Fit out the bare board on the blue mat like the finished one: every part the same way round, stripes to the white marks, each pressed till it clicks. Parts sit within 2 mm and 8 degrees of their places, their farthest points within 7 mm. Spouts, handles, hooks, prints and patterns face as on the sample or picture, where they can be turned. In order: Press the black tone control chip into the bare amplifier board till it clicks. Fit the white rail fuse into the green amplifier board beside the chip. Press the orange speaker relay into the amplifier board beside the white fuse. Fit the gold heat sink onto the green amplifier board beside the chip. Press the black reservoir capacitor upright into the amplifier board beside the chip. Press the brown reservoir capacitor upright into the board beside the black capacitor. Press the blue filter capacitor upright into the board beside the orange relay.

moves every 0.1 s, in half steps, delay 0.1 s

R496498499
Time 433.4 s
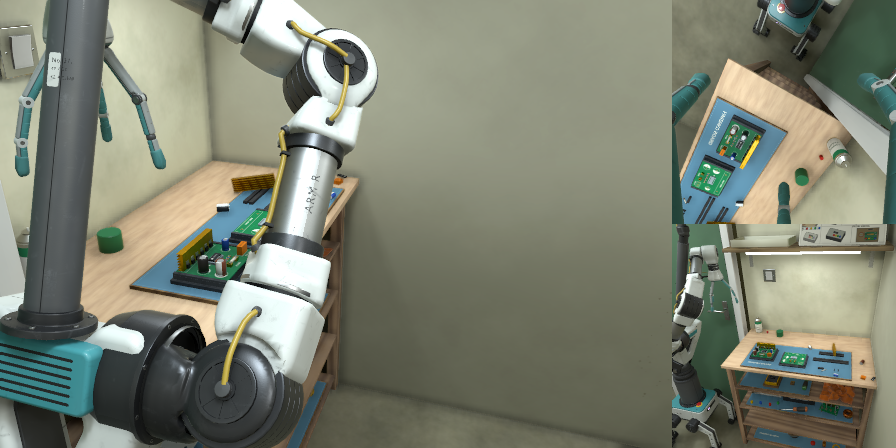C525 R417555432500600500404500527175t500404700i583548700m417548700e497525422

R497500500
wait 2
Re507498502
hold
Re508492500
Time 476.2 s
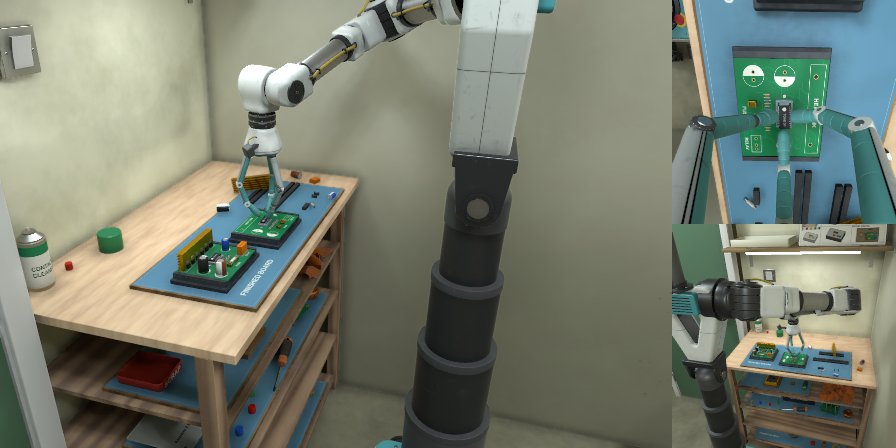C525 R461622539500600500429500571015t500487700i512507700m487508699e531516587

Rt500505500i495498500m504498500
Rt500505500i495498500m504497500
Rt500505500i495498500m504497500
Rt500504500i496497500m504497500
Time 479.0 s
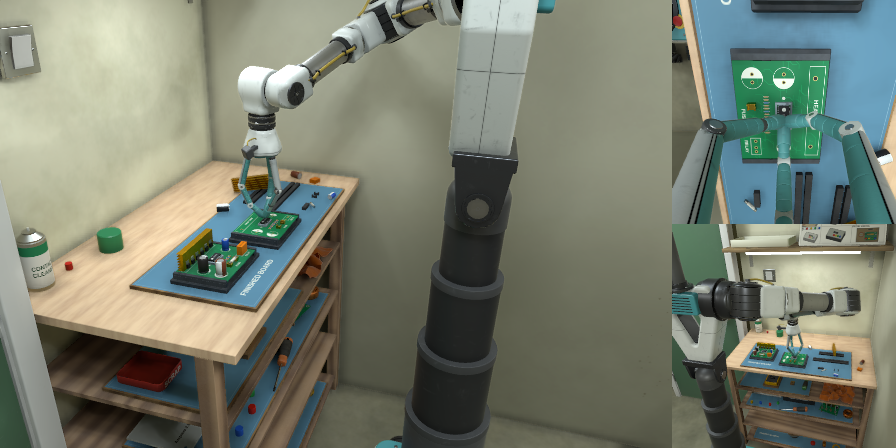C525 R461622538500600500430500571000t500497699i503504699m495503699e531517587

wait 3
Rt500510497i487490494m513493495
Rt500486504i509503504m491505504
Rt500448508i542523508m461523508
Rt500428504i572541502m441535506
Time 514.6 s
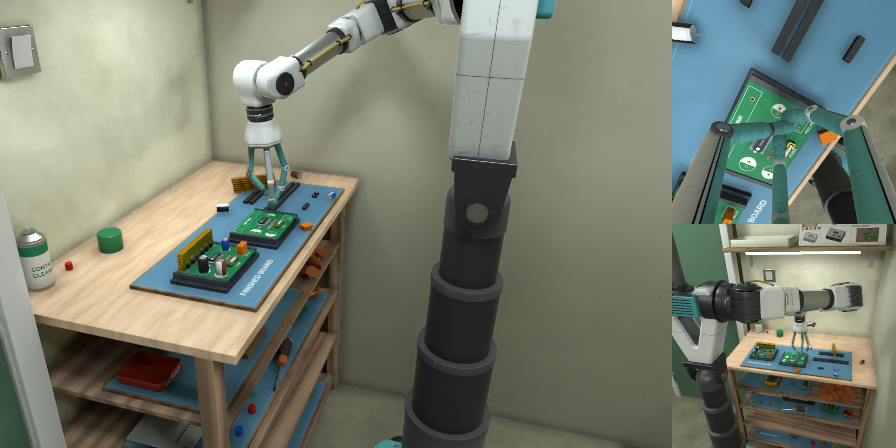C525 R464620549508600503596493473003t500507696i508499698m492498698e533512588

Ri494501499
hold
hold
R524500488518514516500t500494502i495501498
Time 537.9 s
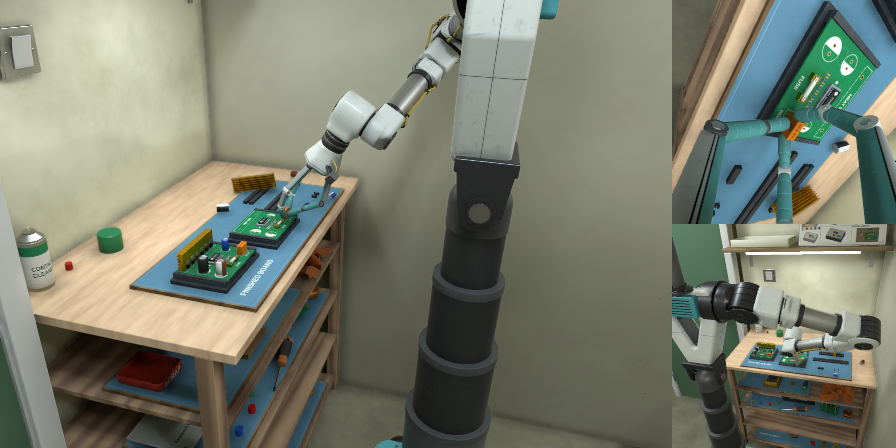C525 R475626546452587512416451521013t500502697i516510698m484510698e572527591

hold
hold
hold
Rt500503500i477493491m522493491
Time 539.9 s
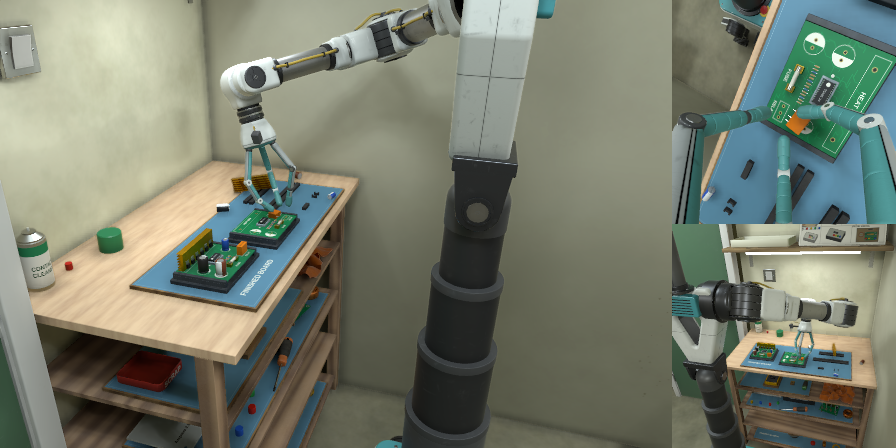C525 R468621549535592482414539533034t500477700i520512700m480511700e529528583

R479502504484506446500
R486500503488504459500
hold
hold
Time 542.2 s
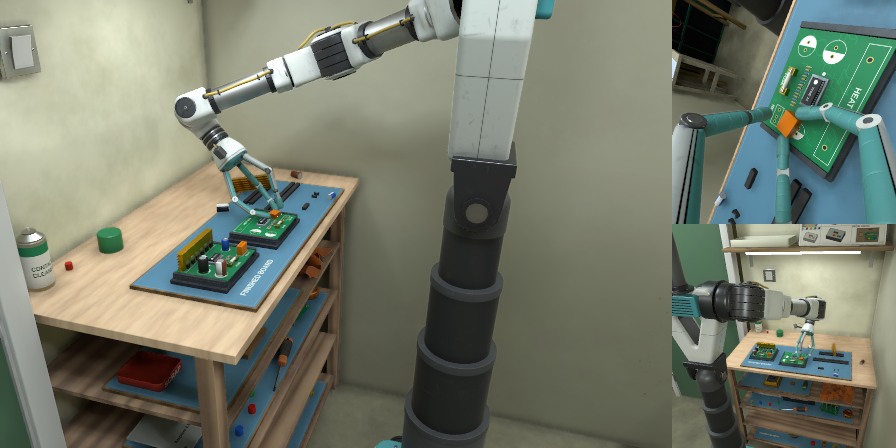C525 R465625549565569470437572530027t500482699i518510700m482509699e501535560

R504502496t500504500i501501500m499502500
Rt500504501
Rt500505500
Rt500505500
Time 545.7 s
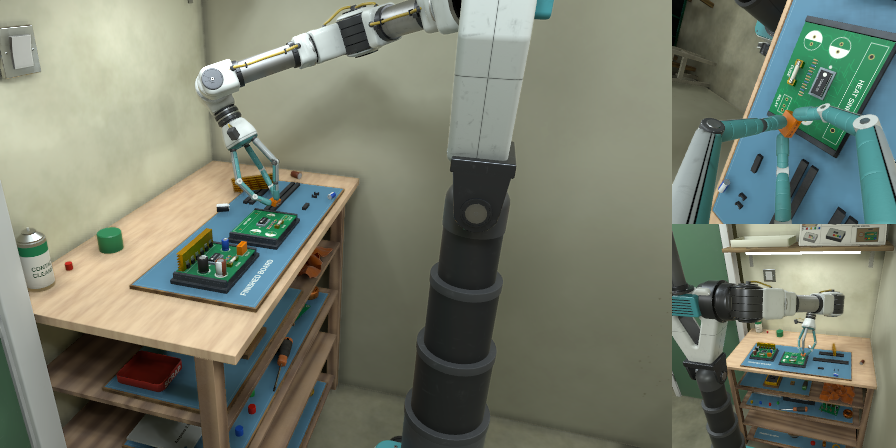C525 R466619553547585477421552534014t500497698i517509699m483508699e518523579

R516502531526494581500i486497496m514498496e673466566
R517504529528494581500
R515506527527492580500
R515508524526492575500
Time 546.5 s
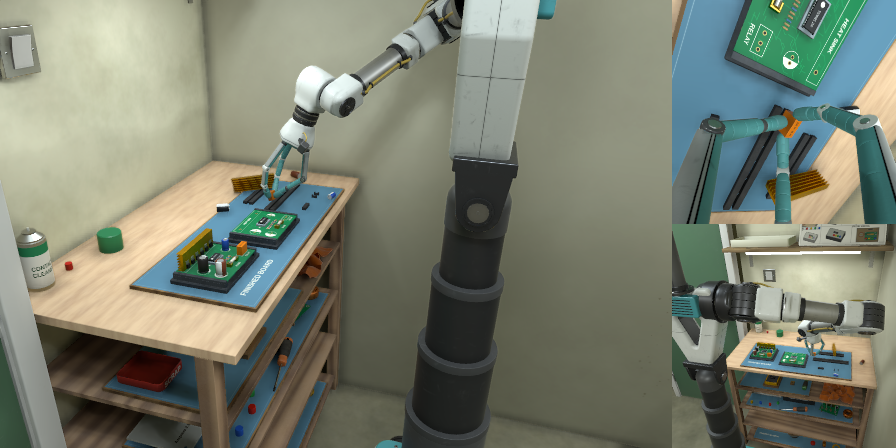C525 R464622567461592506413461529014t500498698i516509699m483508698e569517594

R508522509515494536500
R504522501e521522493
R501514499503498509500t500499501i491499497m509500498e513514496
hold
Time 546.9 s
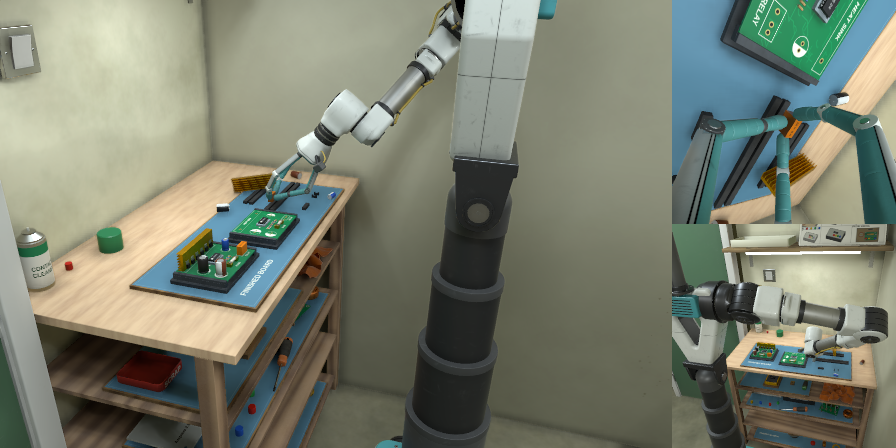C525 R464625570441580513423439522014t500498698i516509699m483508698e576519593

Ri490498497m510499498
Rm510498497
hold
hold
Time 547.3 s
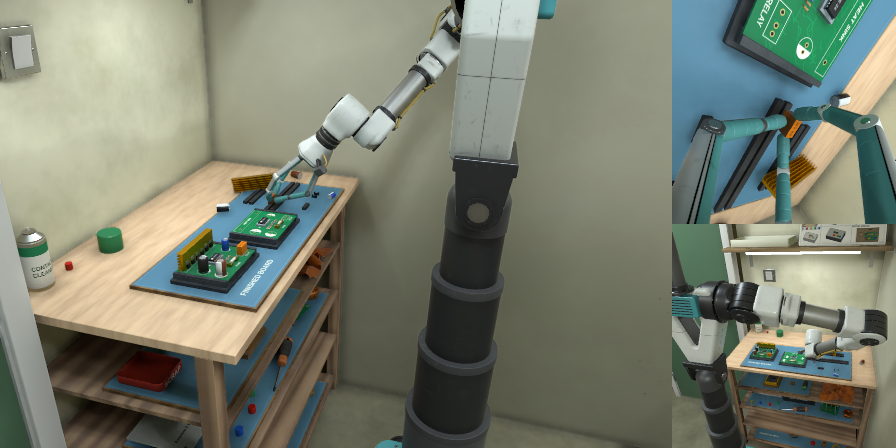C525 R464626570440579513424438522015t500497699i517509699m483509699e577520593

R501500499500500503500
R501502499501500504500
R501506499501500504500
R500506497
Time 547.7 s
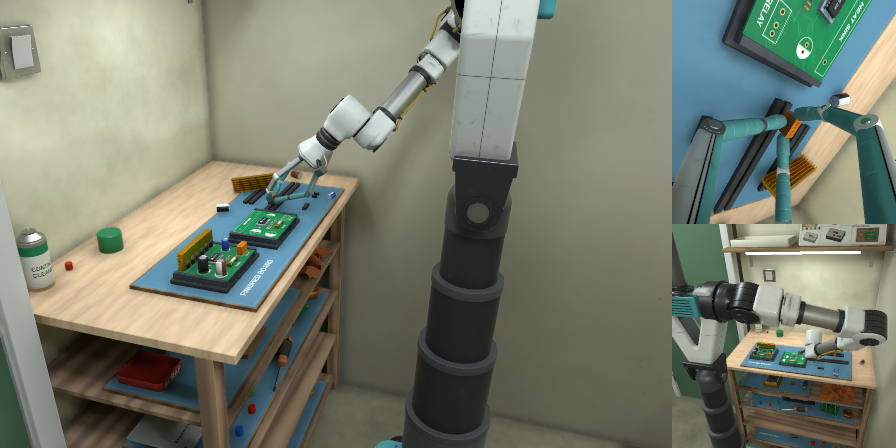C525 R464627570439578513425437522015t500497699i517509699m483508699e577521593

R500506497
R500506497
R501506499
R501506499
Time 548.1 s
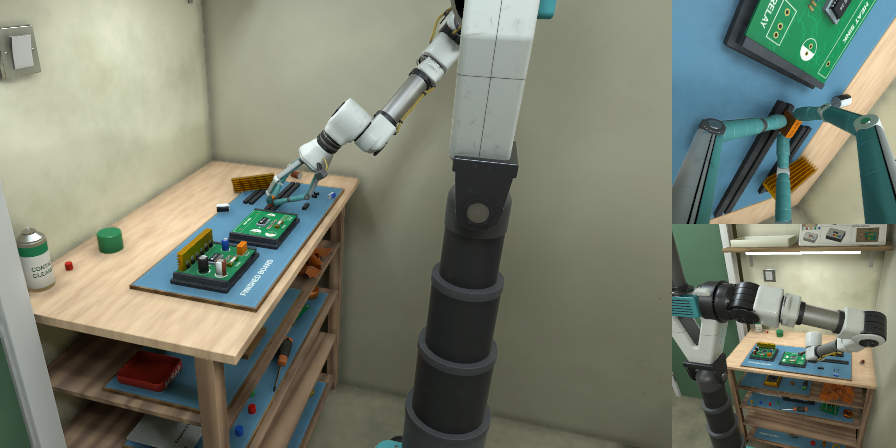C525 R464628570438577513426437522015t500497699i517509699m483508699e576522593

hold
hold
hold
Ri493499498m507499498
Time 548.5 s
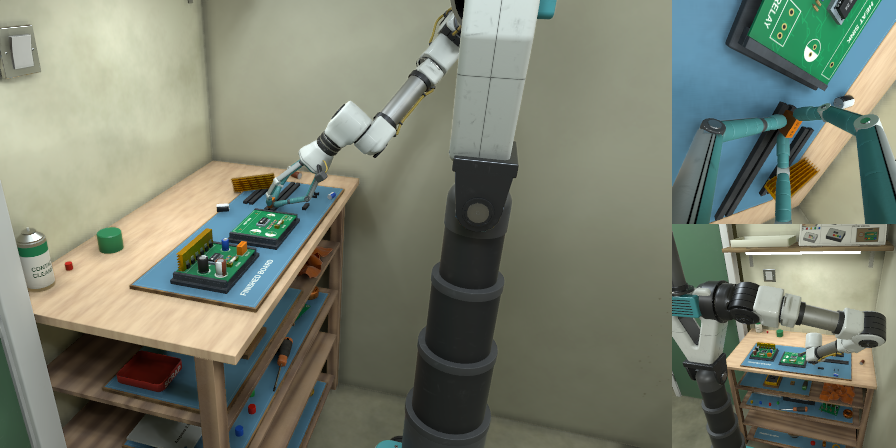C525 R464629570438577513426437522015t500497699i517509699m483509699e576522593

Ri498500500m502500500
R500496497t500499500i501500500m499500500
R500494497t500498500i501501500m499501500
Rt500497500i501501500m498501500
R501492499t500497500i502502500
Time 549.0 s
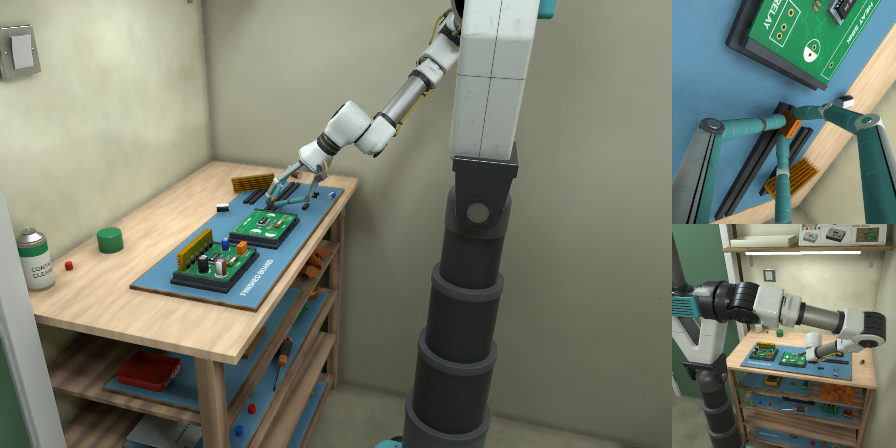C525 R464629570438577513426437522019t500495699i519510699m481509699e576522593

R503486497t500491500i505503500m495503500
R503478497t500483500i508505500m492506500
R500470497i505503500m494505500
R500466497t500491500i502501500m498502500
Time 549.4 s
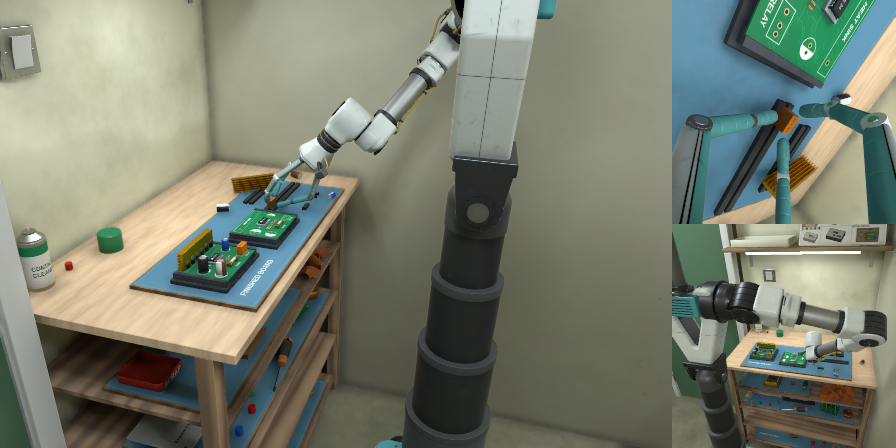C525 R464627570438577513426437521038t500481699i525514699m475514699e577521593

R500472497t500497501i498499500m502499501
Ri497499500m503498501
Ri496498500m504498500
hold
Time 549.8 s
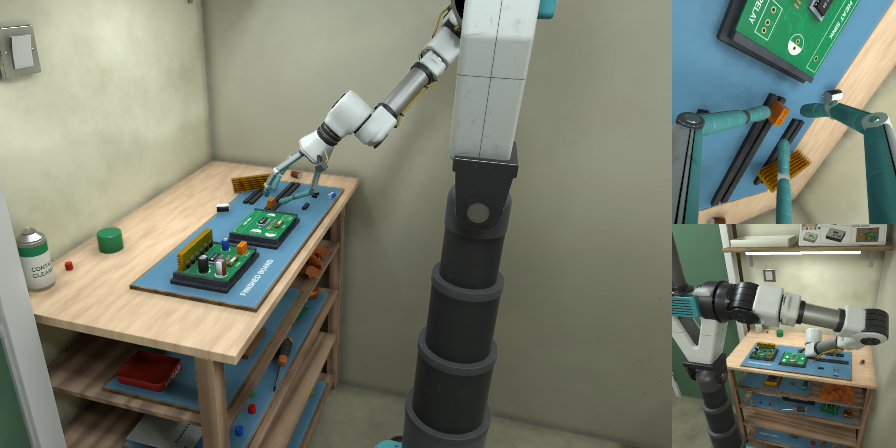C525 R464623570438577513426437522040t500476700i524513699m476513700e578519593

hold
hold
R494494503496502487500t500501500
R487490504492504472500t500506499i494497499m506497499
R482486504489504460500t500503500i498499500m501499500
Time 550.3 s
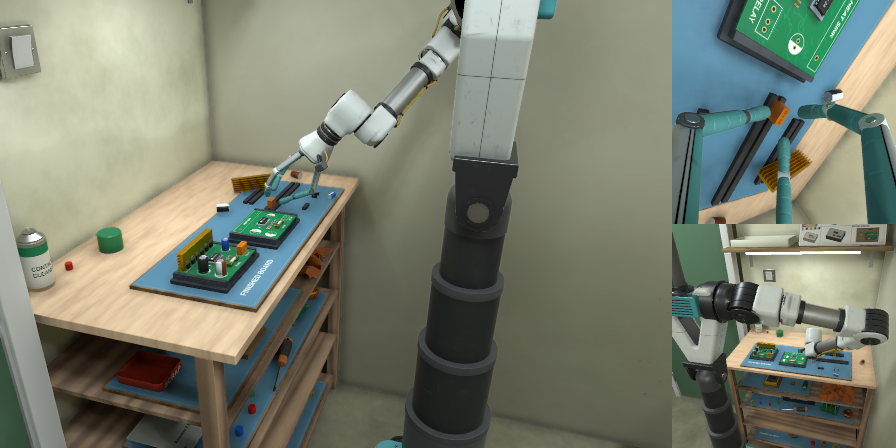C525 R464623570439578513425438522037t500476700i521512699m478513699e578519593

R482486498489504455500t500503499i497498499m503498499
R486488497488502453500t500499501i501500501m500500501
R486488497488504453500
R484488498488504453500
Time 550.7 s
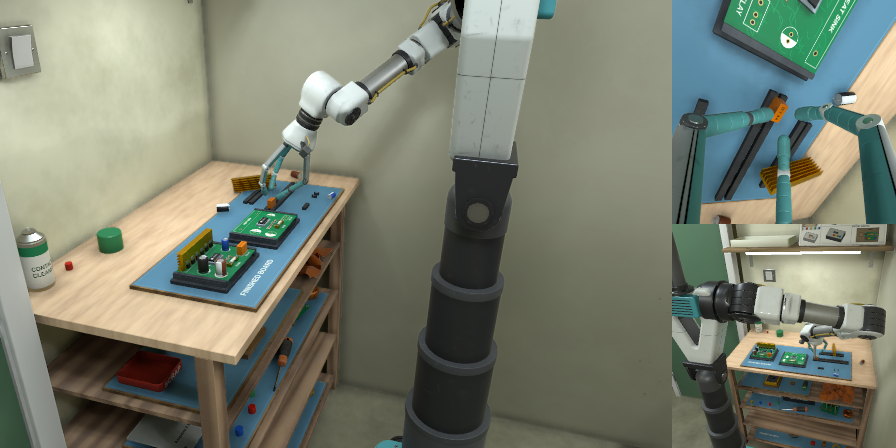C525 R462622571460591509413459527029t500480699i518510699m481511699e569519594

R484488498488504453500
R483488500488504453500e403506489
R483488500491504456500e405502486
R489490497493502470500
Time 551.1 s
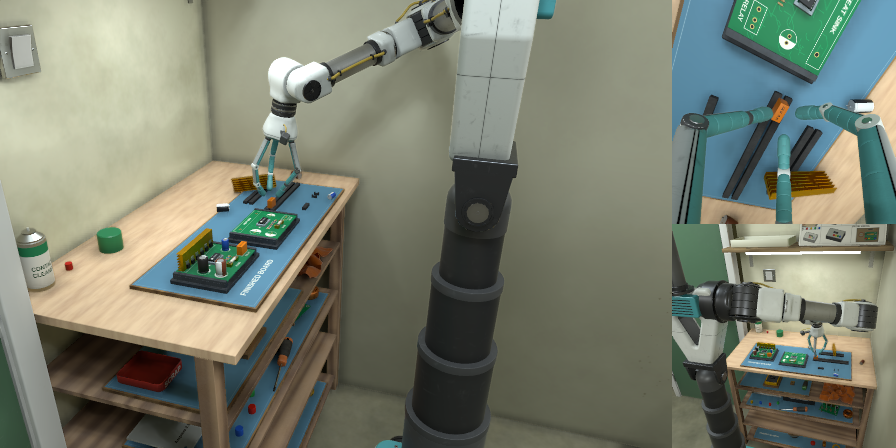C525 R461622572487599503406486531031t500479700i519511700m481511700e554520593

R496492496497500483500
hold
hold
R501498499
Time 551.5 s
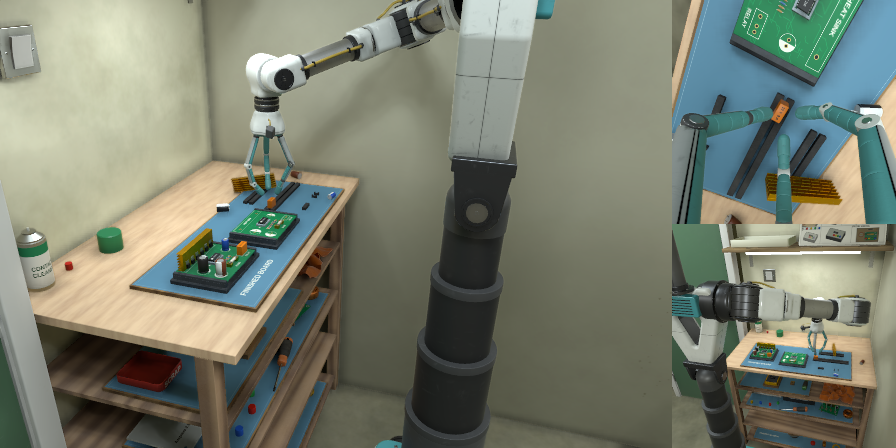C525 R460621571500600500405500532031t500479700i519511700m481511700e546520591

hold
hold
R500506497
R501514496
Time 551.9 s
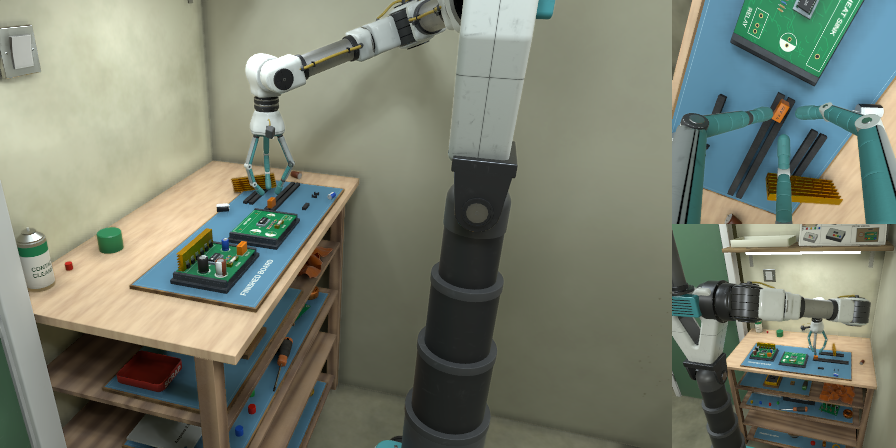C525 R460621571501600500405500532031t500479700i519511700m481511700e545520591

R501530496
R501538496
R501534499
R501522499
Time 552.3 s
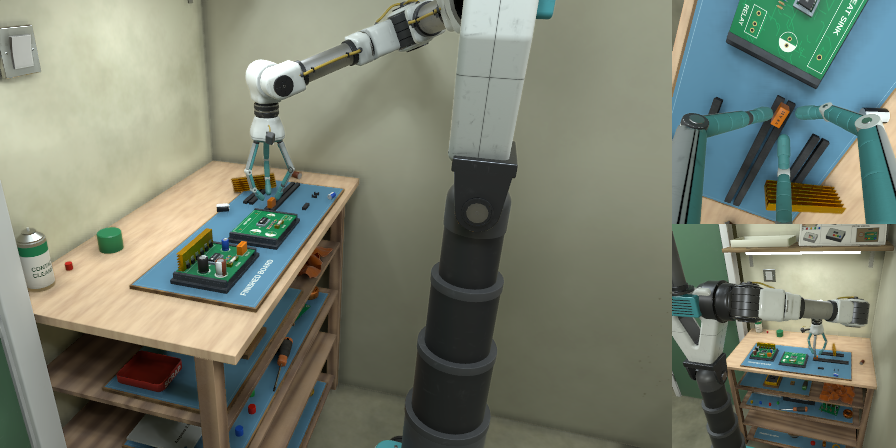C525 R460625571501600500405501532031t500479700i519511700m481511700e544522590

R501510499
hold
hold
hold
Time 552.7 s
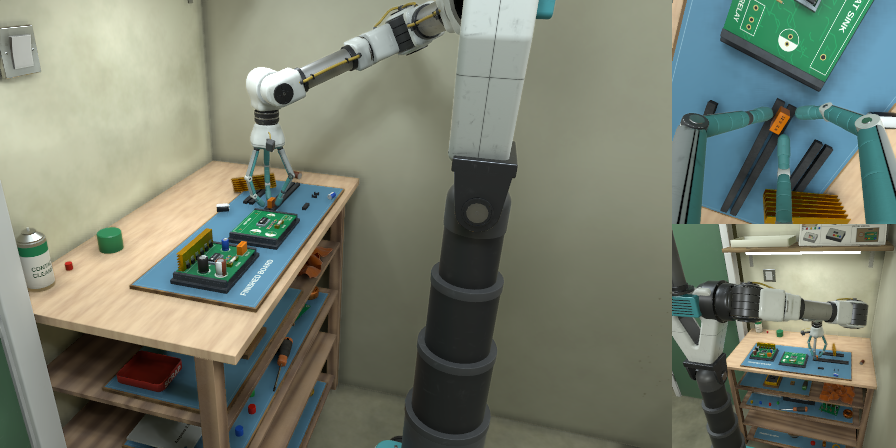C525 R460628571501600500405500532031t500479700i519511700m481511700e544524590

Rt500507500i495497500m505497500
hold
Rt500507500i495497500m505497500
Rt500507500i495497500m505497500
Rt500502499i499500500m505497500
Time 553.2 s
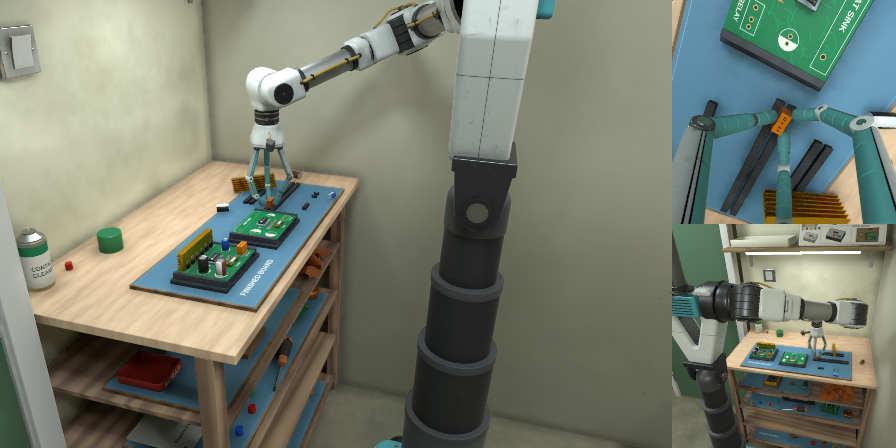C525 R460628571501600500405500532019t500485700i514508700m486508700e544524590

Rt500507497i493496497m506496497
Rt500514494i485490493m514491493
Rt500521492i477485489m520487490
R501492496t500522491i482486491m518485491
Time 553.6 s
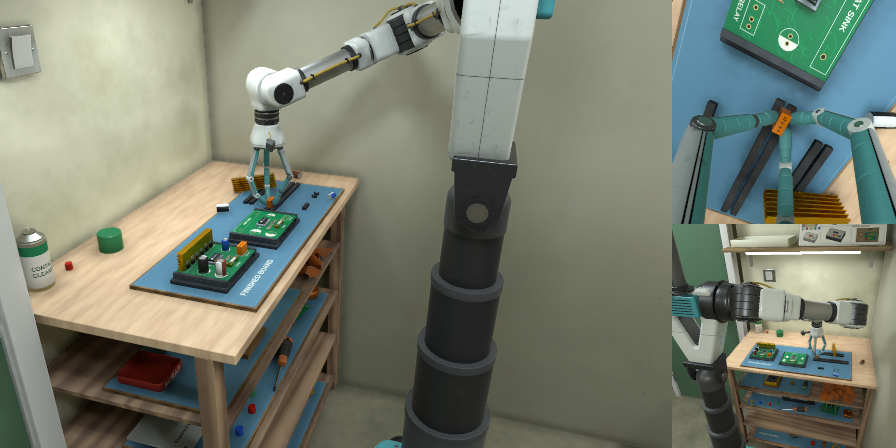C525 R460628571501600500405500532010t500487699i507507698m493507698e544524590

R500486497t500522491i488486493m511485493
R500476497t500520492i489485494m510485494
R500468497m510484494
R503464497i490484494m509483494
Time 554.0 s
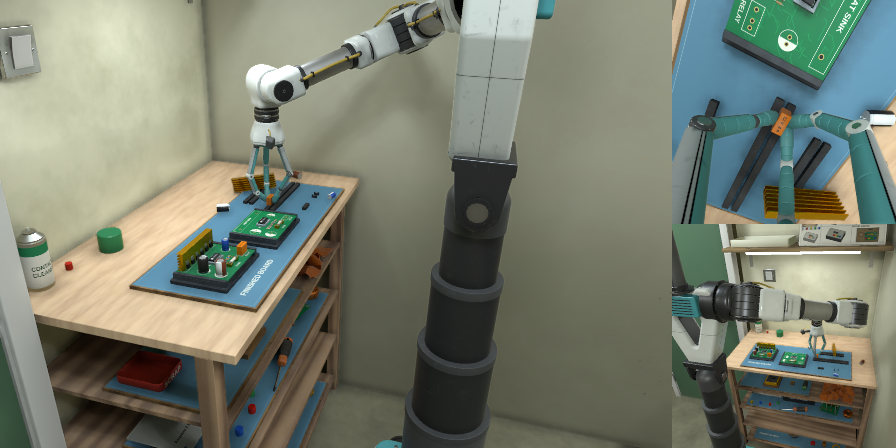C525 R460626571500600500405500532007t500487699i505506697m495507697e544523590

R503464497
R503470497
R500480497t500522492i492484494m508484494
hold
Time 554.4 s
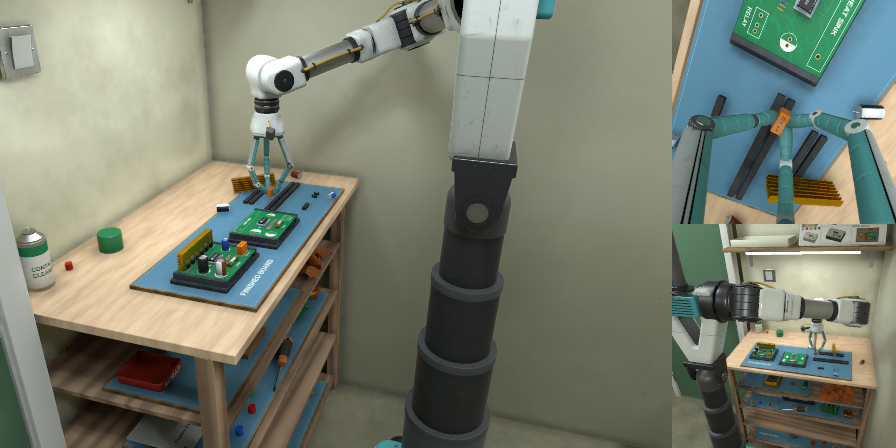C525 R460621571500600501405500532007t500486699i505505697m495506697e546521591

Ri493484494m507483494
hold
Ri494483495m506483495
R503496494t500531486i489480492m510480492
R509490480t500540480i479475485m520474485
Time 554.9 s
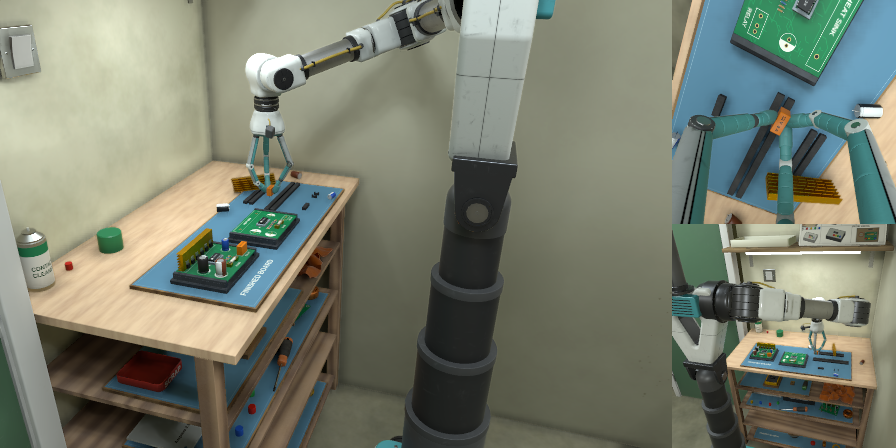C525 R460620571501600500405500532007t500486699i505505697m495505697e546521591

R518484464499500499500t500541480i478474484m522473485
R529480438496498499500t500536483i478473484m521472484
R540482417494498497500
R544486405494498497500
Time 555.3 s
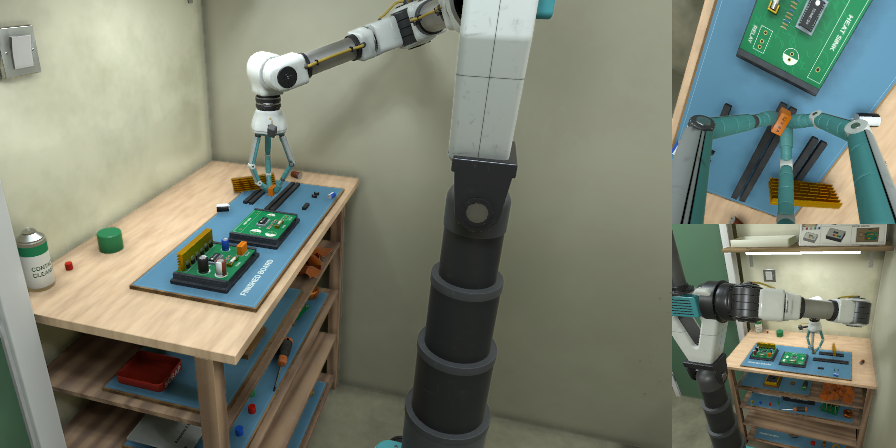C525 R463618565501600499405501531006t500487699i505505697m496506697e547520591

R544490405496498496500i480472485m519472485e504498501
R535502424496498496500
R525516445
R513526471i482472485m518472486
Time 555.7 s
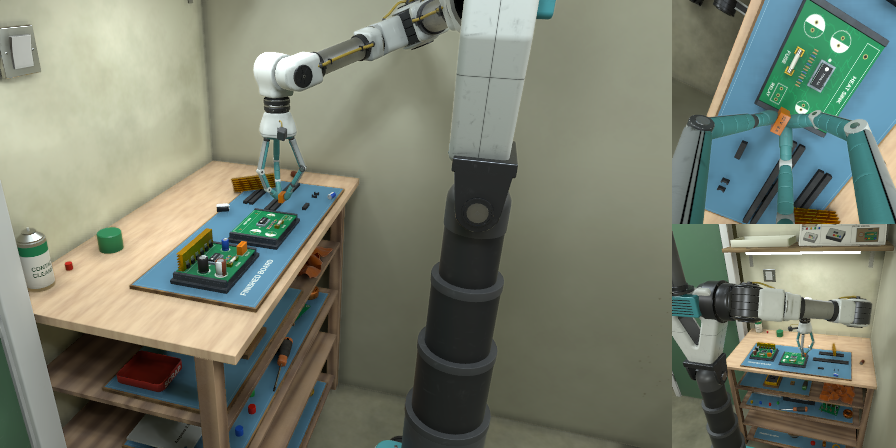C525 R470617551503600497405504530006t500486699i505505697m495505697e547521591

R507528485
R503518494i483472486m517471486
hold
Rm515471487
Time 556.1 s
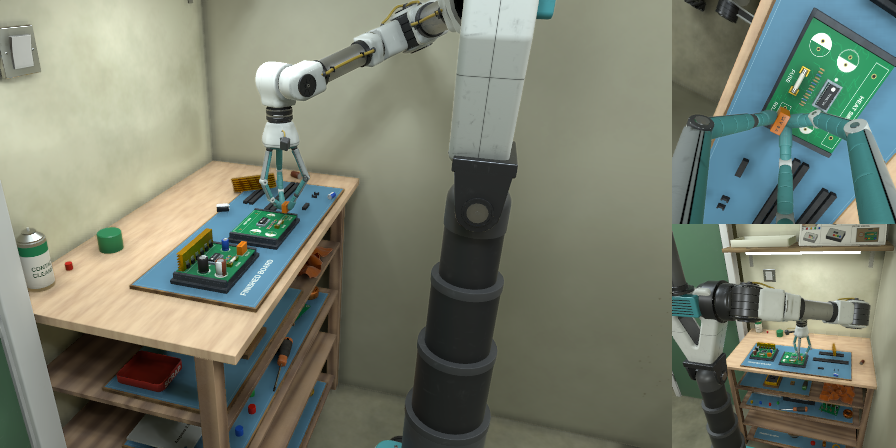C525 R472622547504600496405505530006t500486699i505504697m496505697e547523591

Ri484472486
hold
hold
R503500497501500504500
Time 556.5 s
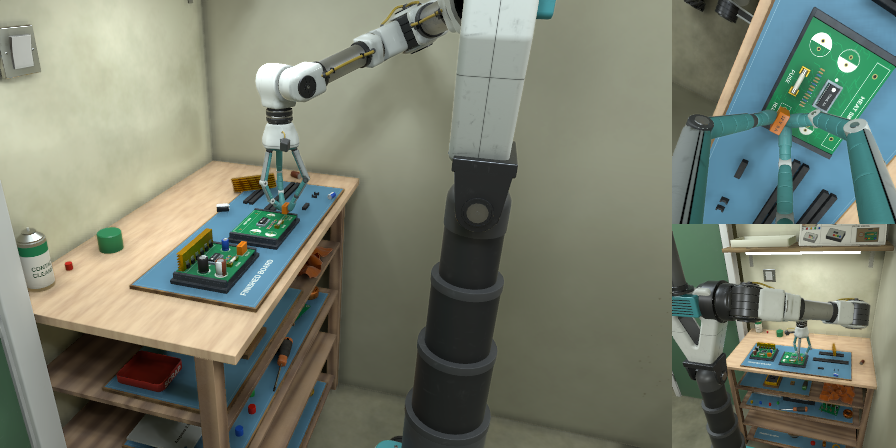C525 R471622547504600496405505530006t500485699i505504697m496504697e547523591

R503502497504498507500
R504504496504498510500
R504504496504498510500
R501502496504500507500
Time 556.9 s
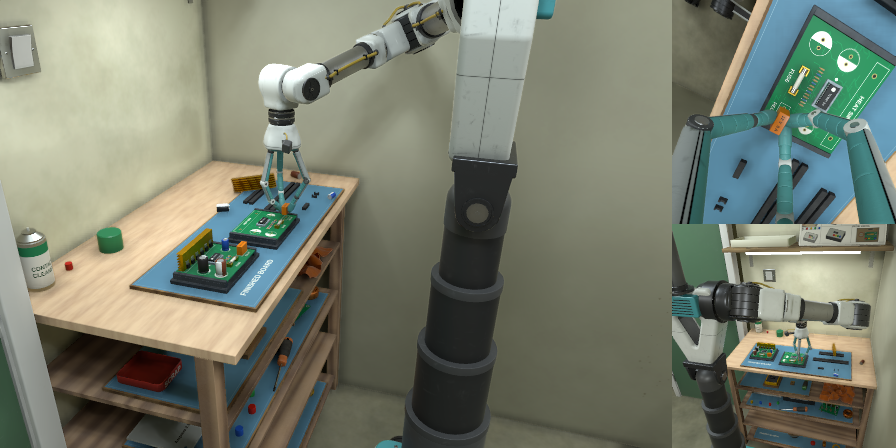C525 R471623547500600498404500529005t500485699i505504697m496504697e549523591

R501500496t500538482i485472487m514472487
R500498497501500501500
hold
hold
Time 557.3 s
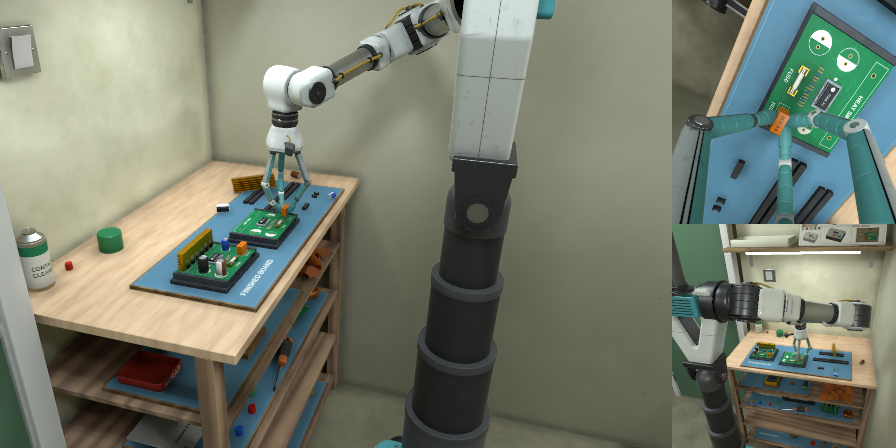C525 R471623547497600499404498529005t500485699i505504697m496504697e549523591

hold
R503498497500500506500
R504500496501500510500
R506502497501502510500
R506502497
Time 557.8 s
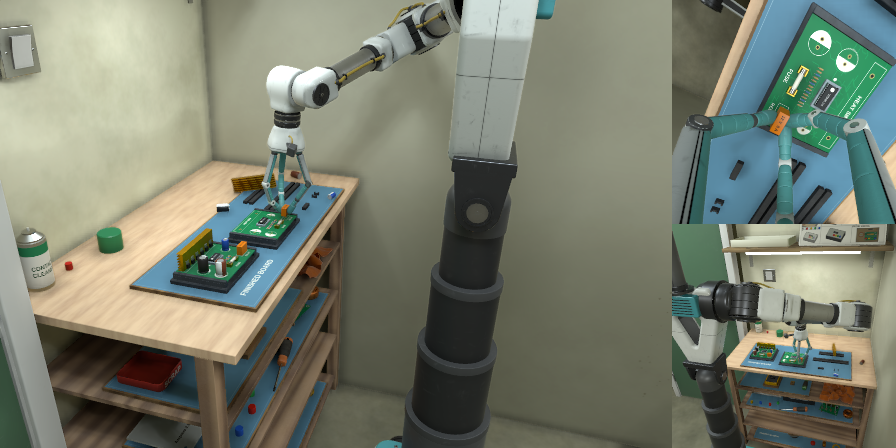C525 R471624547493600499405494529005t500485699i505504697m496504697e552523591

R503504497
R500506497
R500508497
R500510497
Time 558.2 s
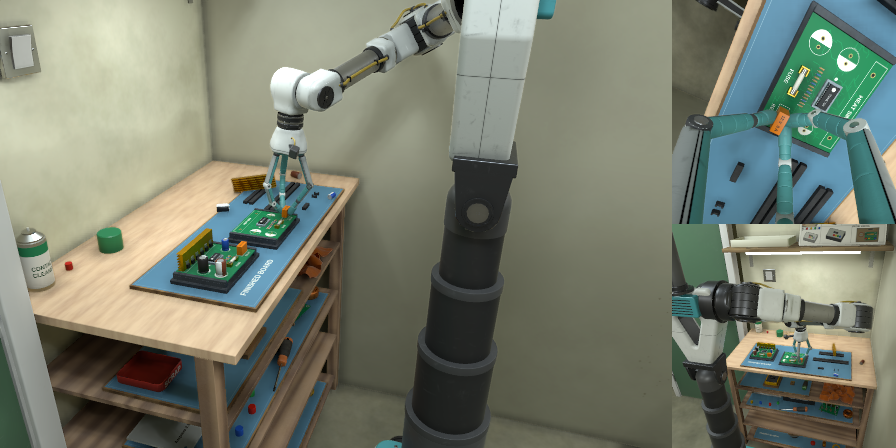C525 R471624547492600499405493530005t500485699i505504697m496504697e552523591

R501512496
R501514496
hold
hold
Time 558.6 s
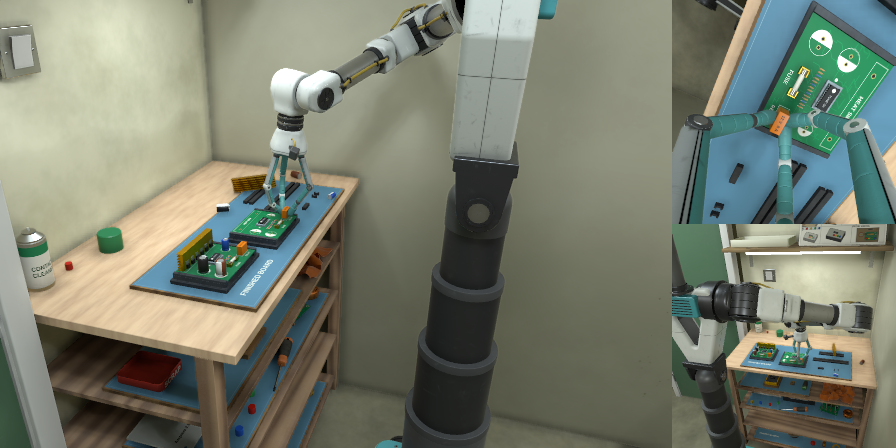C525 R471625547492600500405493530005t500485698i505503697m496504696e552524591

hold
R501512499t500539482m513472488
R501514499
R501518499
R503520500
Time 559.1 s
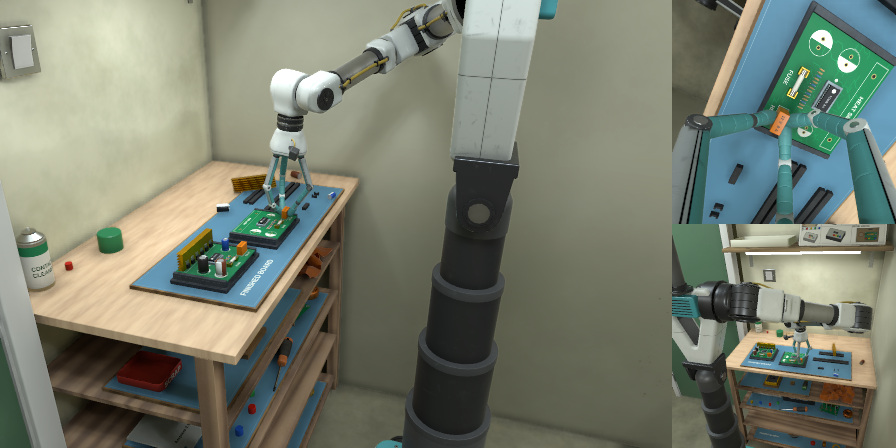C525 R471625547492600499405493530005t500485698i505503697m496504696e552524591

R503522500
R503524500t500536485i467481480m532480481
hold
hold
